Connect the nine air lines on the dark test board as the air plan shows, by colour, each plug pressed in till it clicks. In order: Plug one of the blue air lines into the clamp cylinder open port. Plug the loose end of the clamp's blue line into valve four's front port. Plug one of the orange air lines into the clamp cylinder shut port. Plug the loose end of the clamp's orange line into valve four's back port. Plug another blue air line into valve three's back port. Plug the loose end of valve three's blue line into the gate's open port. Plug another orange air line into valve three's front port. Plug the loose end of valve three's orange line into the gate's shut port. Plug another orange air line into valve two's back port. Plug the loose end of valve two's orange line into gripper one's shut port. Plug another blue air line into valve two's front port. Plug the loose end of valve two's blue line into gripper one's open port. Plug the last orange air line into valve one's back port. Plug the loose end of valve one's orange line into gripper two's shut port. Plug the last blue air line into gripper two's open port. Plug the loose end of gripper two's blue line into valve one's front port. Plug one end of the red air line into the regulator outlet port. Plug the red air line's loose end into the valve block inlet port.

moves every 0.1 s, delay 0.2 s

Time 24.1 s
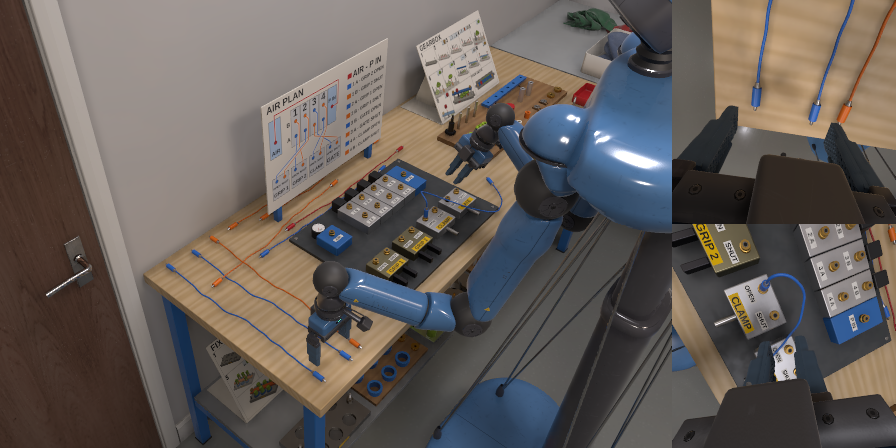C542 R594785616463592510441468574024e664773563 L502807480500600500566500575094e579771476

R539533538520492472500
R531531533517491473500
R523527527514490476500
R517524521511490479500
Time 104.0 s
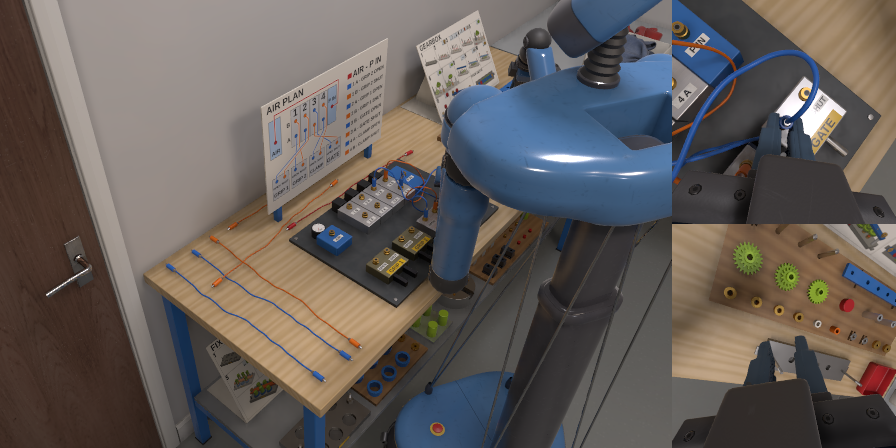C542 R654768708498594535513466593024e666756621 L593804626511584554598500480011e576788522

L500507500
L500507500
L500507499
hold
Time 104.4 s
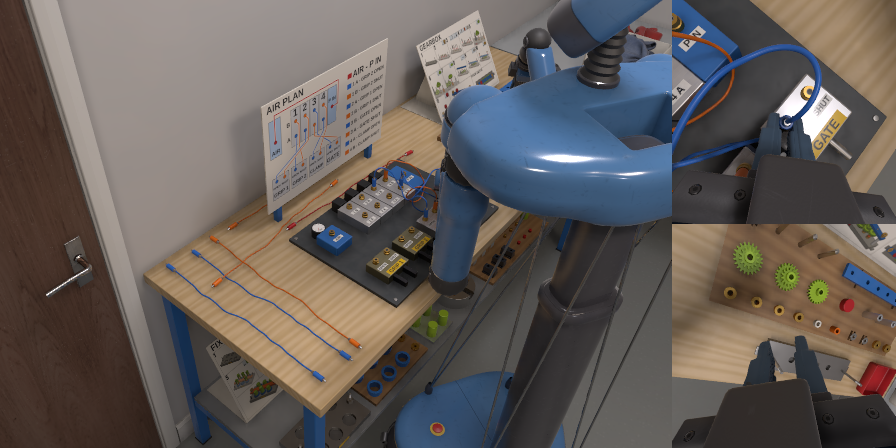C542 R654768708498594535513466593024e666756621 L593808626511584554598499481011e576789521

hold
hold
L500508500
L500512500
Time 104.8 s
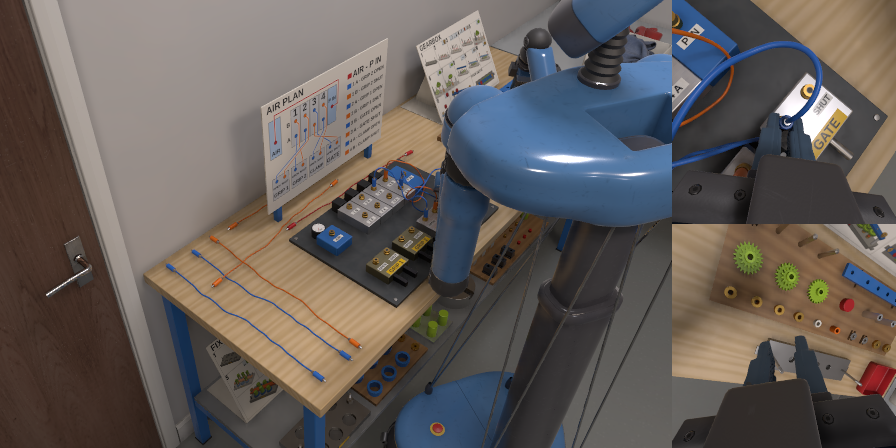C542 R654767708498594535513466593024e666756621 L593808626511583555598499481011e575789520

L499514500
L499516500
L499512500497500501500
hold
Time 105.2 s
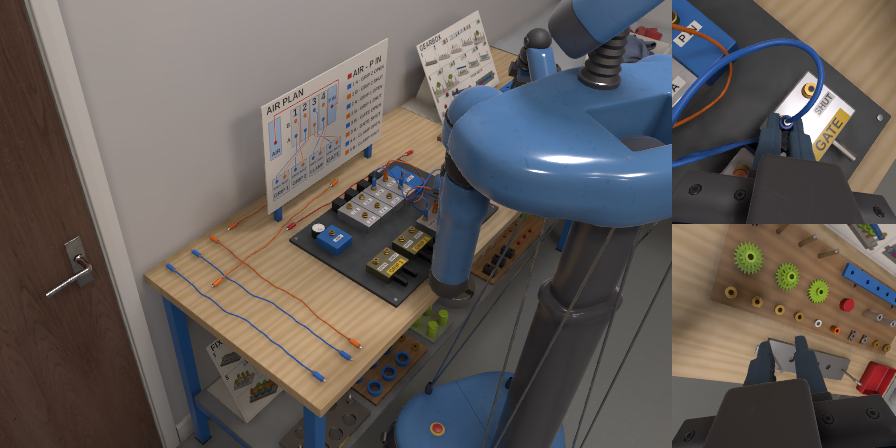C542 R654767707498594535513465593024e666756621 L593810626511582556598500481011e575789519

L499508500
L499504500
L499501500
L500499500
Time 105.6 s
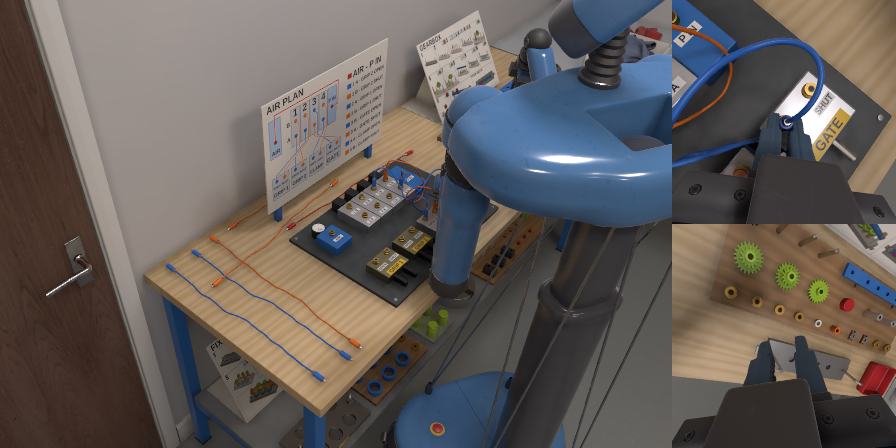C542 R654767708498594535513466593024e666756621 L593810626511583555598500481011e575789519

hold
hold
hold
L499499500
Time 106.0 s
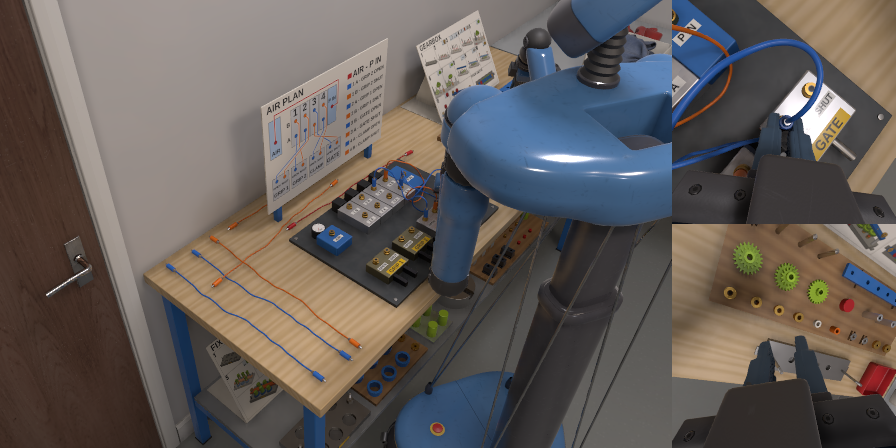C542 R654768708498594535513466593024e666756621 L593810626510584553598500481011e576789520

hold
hold
L499499500500500500513
hold
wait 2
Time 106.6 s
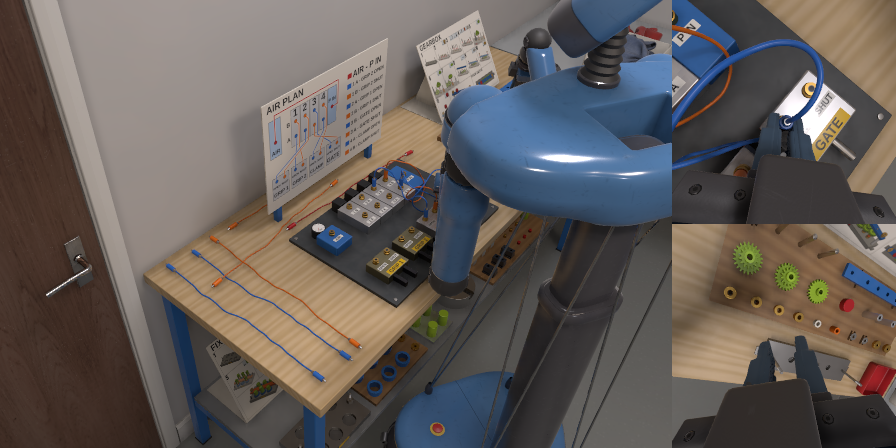C542 R654767708498594535513466593024e666756621 L593810626511584553598500481011e576789520

L500498499
L500487493
L498474487
L497462484
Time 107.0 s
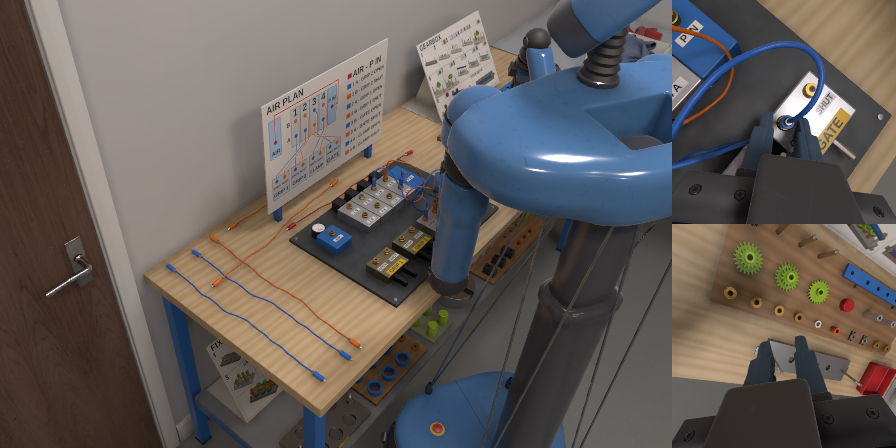C542 R654768708498594535513466593024e666756621 L593809625511584553598500481024e576789521

L496452485501500500500
L494443489501500501500
L487442494502500503500
L467456498502500508500
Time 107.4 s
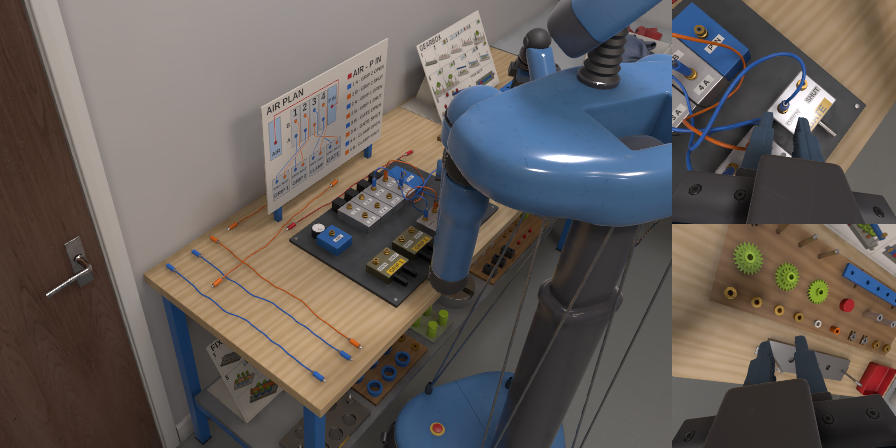C542 R654767708498594535513466593024e666756621 L591791619510583554598500481024e576789522

L447474498501500514500
L436489495499501517500
L432499490497503518500
L433506485495506519500
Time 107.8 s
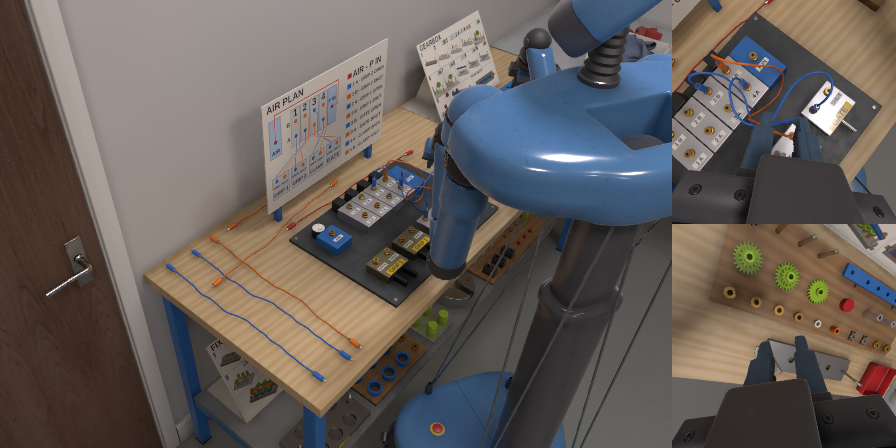C542 R654768708498594535513466593024e666756621 L575774618499583556597515481024e576787533

L435509481493507519500
L436511476491509519500
L438512473489511518500
L440513470487511516500
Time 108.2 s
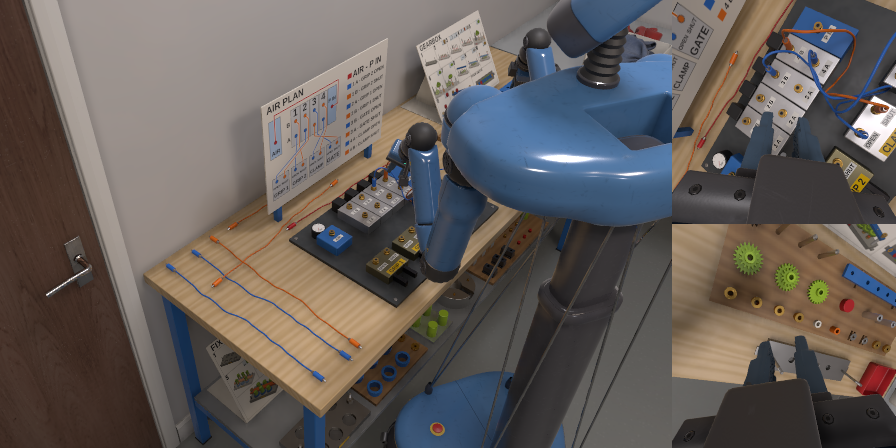C542 R654767708498594535513466593024e666756621 L546777611481584551587538469024e572788531

L442514467485511515500
L443517465484511513500
L444518465484510511500
L444519465483508508500
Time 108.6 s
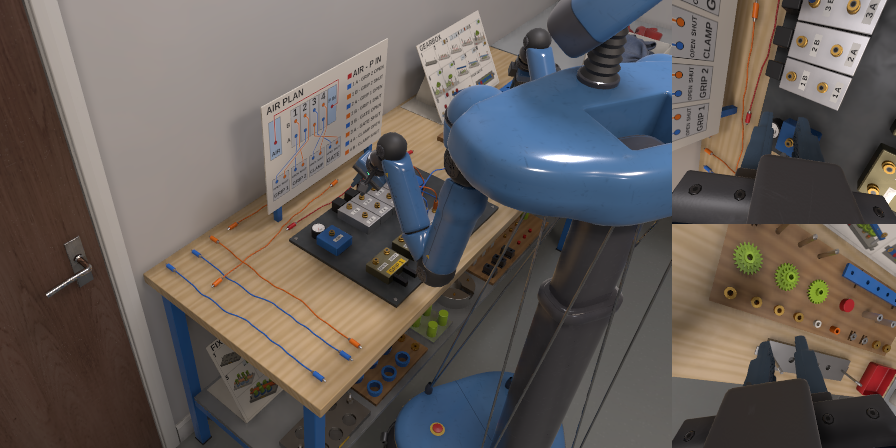C542 R654768708498594535513466593024e666756621 L520783598469587538570548447024e569788528

L445520464483505507500
L445521465483502505500
L445522466483500503500
L444522467483497502500
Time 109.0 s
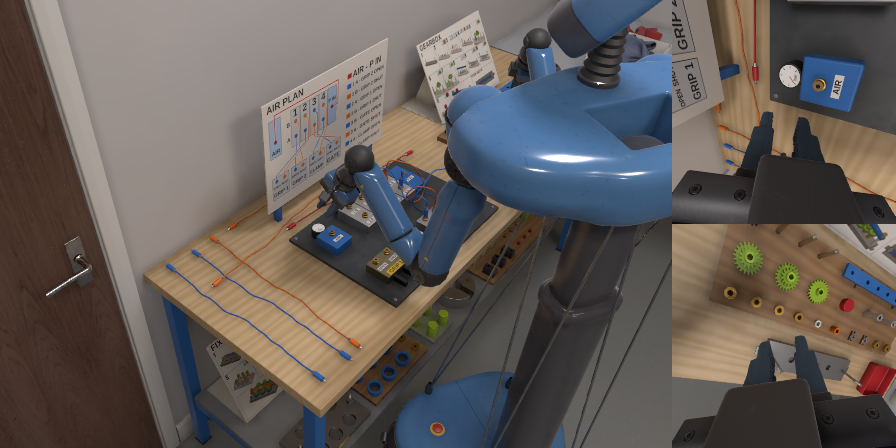C542 R654768708498594535513466593024e666756621 L496791583463591520558540429024e565787528

L444522469482494502500
L443520470481491502500
L443518472480489503500
L443514475480488504500
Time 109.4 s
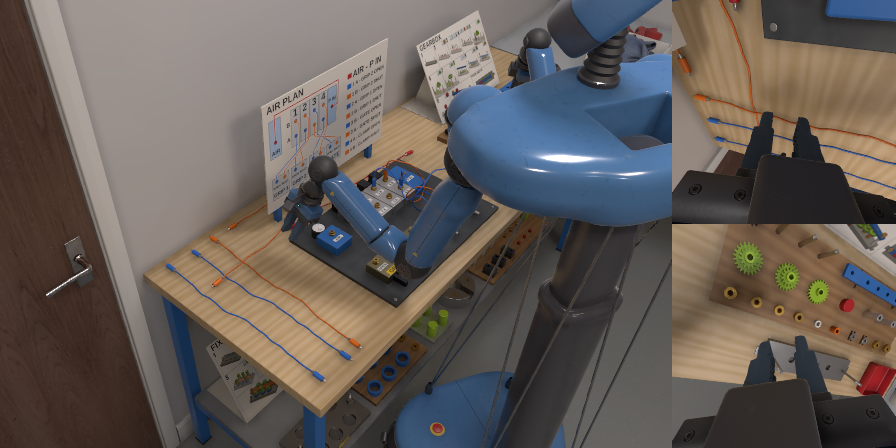C542 R654767708498594535513466593024e666756621 L475800571461592498561524424024e555785532

L446509477480487505500
L451504481481488507500
L456501486482491508500
L463501490484493508500
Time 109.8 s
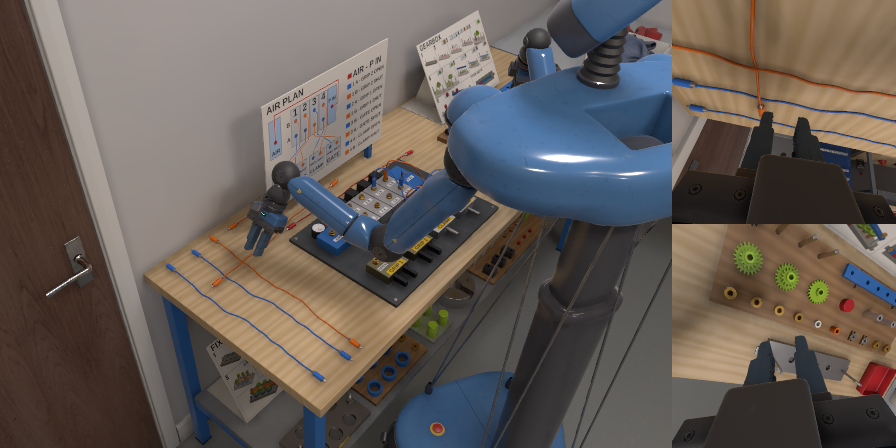C542 R654768708498594535513466593024e666756621 L448806559460583461575505434024e539778540

L470502493487495508500
L479507495491498506500
L488510496495499504500
L495508498
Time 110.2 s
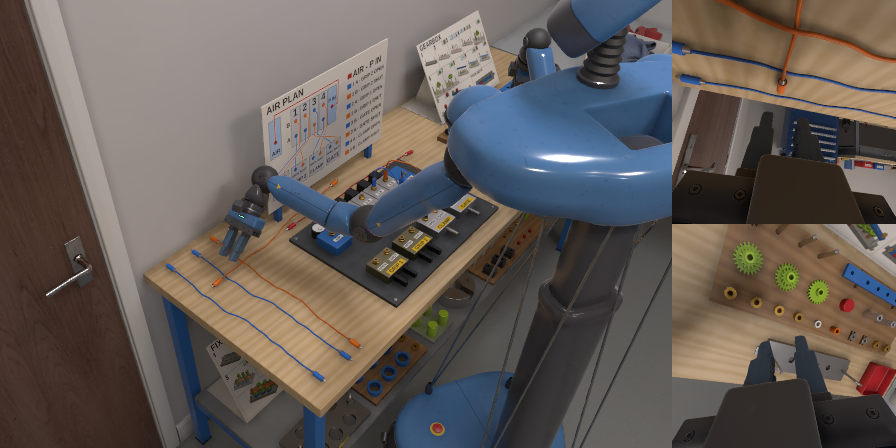C542 R654768708498594535513466593024e666756621 L433807555456567440581500441024e527769547

hold
hold
hold
L496506494
L491513487
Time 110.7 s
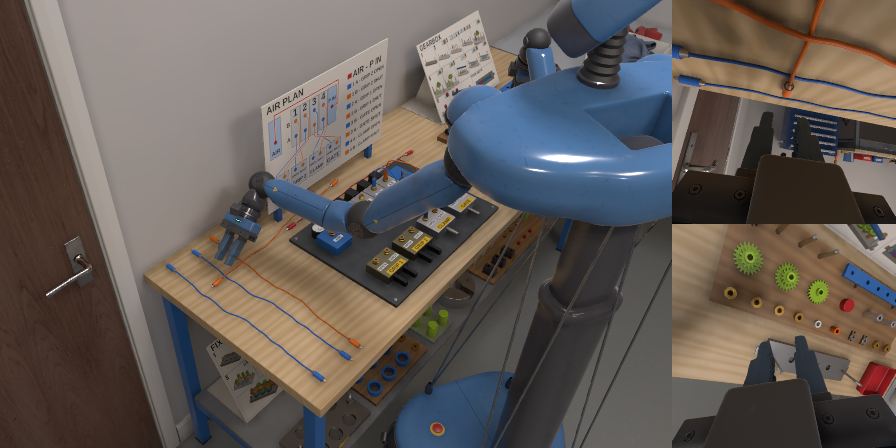C542 R654768708498594535513466593024e666756621 L431810554455564438581500442024e525767549

L490516485
L491517486
L492517489
L495516492
